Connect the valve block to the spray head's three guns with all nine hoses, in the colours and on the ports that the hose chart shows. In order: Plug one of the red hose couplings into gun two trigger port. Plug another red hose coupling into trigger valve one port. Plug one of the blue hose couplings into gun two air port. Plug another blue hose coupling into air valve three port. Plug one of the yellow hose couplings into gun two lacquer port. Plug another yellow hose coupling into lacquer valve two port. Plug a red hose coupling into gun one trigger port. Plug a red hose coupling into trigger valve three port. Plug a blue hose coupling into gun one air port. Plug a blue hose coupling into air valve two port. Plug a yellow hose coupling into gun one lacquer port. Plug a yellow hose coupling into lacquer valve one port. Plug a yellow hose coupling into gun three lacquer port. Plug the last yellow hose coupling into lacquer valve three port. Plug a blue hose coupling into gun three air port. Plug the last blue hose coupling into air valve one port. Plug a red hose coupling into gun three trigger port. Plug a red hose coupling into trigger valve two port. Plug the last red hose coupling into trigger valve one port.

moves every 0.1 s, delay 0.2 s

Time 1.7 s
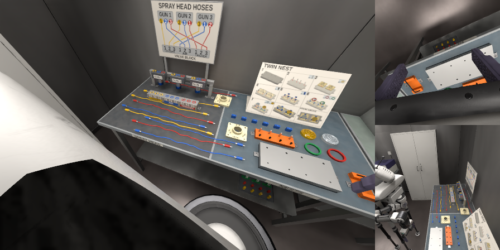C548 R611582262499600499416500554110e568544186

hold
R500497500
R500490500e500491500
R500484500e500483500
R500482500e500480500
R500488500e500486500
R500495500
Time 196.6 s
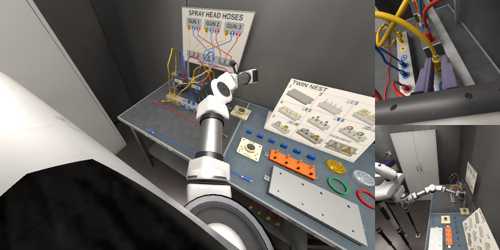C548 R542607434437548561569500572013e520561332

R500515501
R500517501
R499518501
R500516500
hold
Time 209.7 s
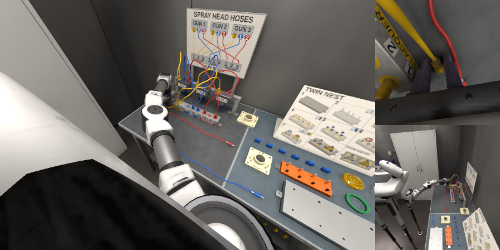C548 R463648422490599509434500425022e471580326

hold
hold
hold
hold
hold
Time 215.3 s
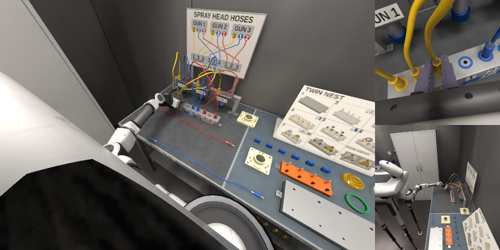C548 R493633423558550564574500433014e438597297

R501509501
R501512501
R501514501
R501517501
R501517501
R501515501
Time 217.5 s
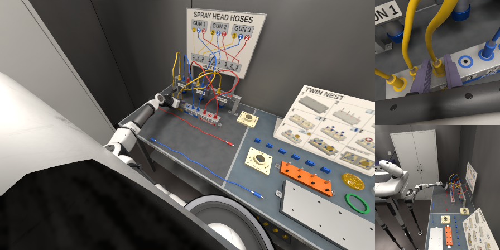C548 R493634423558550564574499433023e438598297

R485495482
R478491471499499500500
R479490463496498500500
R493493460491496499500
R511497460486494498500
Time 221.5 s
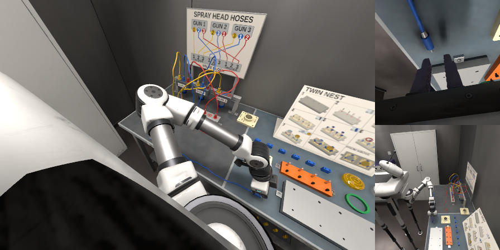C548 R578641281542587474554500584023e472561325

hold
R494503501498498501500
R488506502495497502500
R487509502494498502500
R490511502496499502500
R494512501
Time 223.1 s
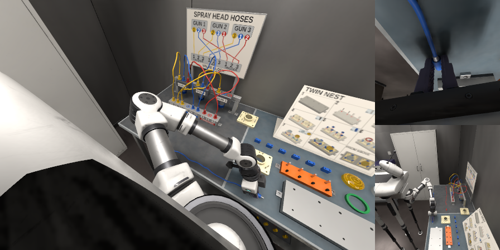C548 R572648282540586469551507586013e467566323

R503489505
R506477511
R507471520504504501500
R507469527508507502500e506484499
R506473531510510503500e509482500
R505479533512511504500e512481501
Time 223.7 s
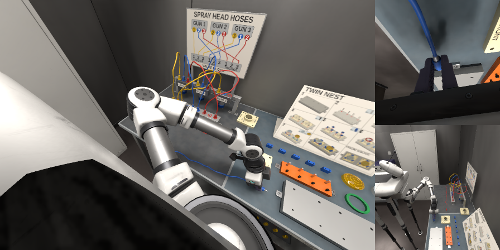C548 R575637290537589472555503583013e467560323

R504480534514511505500
R502478534514511506500
R500475534514509507500e512480499
R498473535515507508500e510488500
R496471535515506509500e509494502
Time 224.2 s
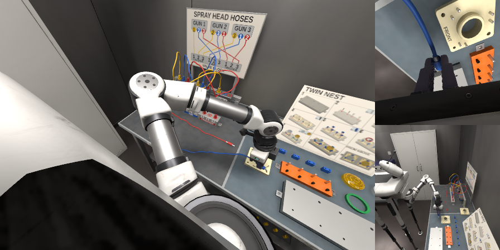C548 R577626306526596487570491571013e473551322

R495469534515505510500e510496503
R493468533515503510500e511497503
R492467533515502510500e511500504
R492467533515502511500e513493502
R492468533515502511500e514491501
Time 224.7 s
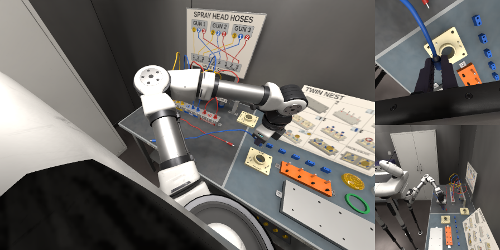C548 R574609325509599512578485561013e478547323

R492470534516502511500e513492501
R492473536516502511500e512487498
R492477539515502511500e511482495
R492481541515502511500
R492487543515503511500e509491498
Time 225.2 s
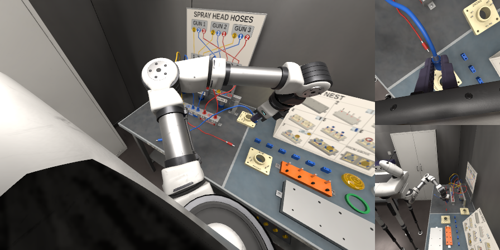C548 R570593343491592539583485554013e484543324

R492493546515504511500e509505505
R493501549514504511500e509509507
R494507551514505511500
R495512551514506511500
R495515551513506511500e508514508
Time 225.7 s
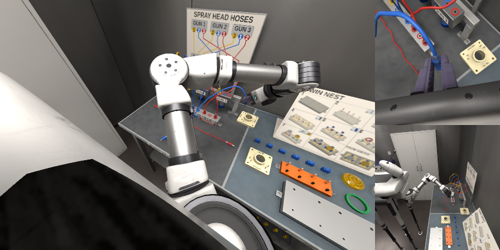C548 R566589368477575561588490546013e489541324

R495517552512505510500e507523511
R495518551511505509500e507520509
R493515546509504507500e505514506
R492511541507503505500
R490510538
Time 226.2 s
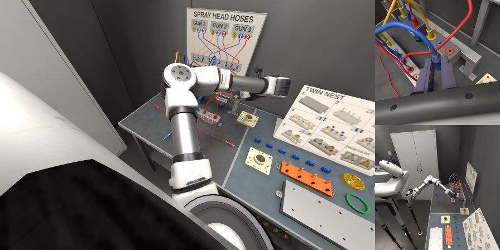C548 R563597395470555578593498536013e493548328

R489510536501502501500
R490508529
R492505521
R495504511
R498502504
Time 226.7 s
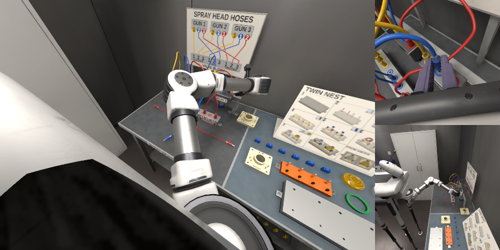C548 R558601413470550581594500534013e494553330

hold
hold
hold
hold
hold
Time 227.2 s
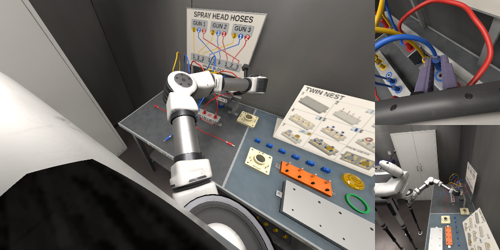C548 R557601415471550581594500534013e493554330

hold
R500505497501500501500
R499510494502500501500
R500511495
R499509499
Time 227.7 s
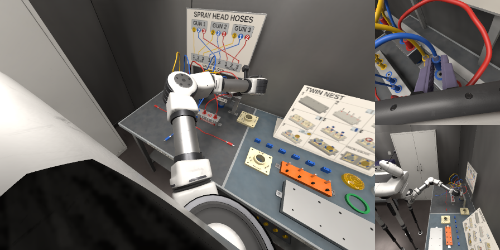C548 R557603414471549582594500534013e493555330

R500508500
R500508500
hold
hold
hold
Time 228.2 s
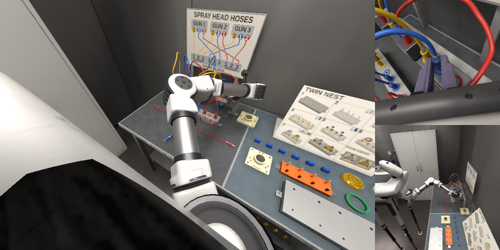C548 R557606414470548583594500534013e493556331

R500507500
R500510500
R500512500499500500500
R500515501
R500517501
R500516501
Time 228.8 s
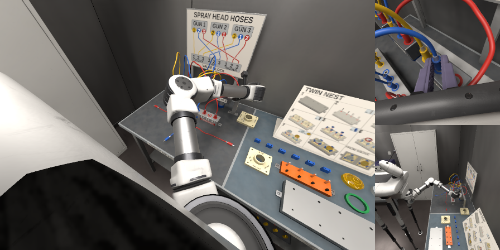C548 R557607414470547583594500534013e494557331

R500516500
hold
hold
R500506500
R500498500
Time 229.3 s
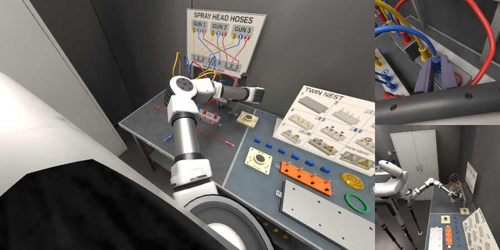C548 R557608414470545584594499534013e494558332

R500496500
hold
hold
hold
R500498500
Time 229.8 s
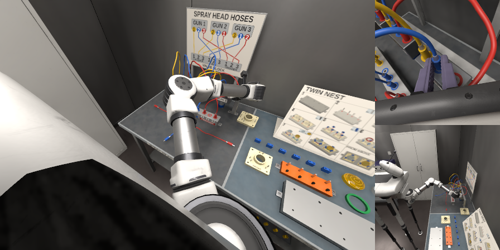C548 R557608413470549582594500534013e493557330

R500500500501500500510
R500501500501500500509
hold
hold
hold
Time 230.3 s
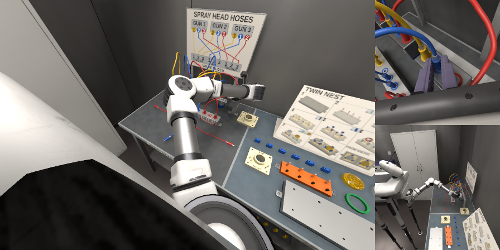C548 R557608414470549582594500534013e493557331

hold
R501500498
R504497489
R508494478
R510493466499501501500
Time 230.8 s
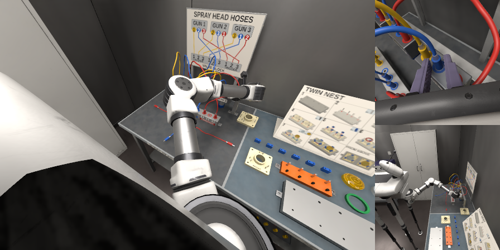C548 R557608413470549582594500534022e493557331

R510494458498503501500e497485495
R503500457494507502500
R494507461490511504500
R489511466489513505500
R487513469488514505500e466501490
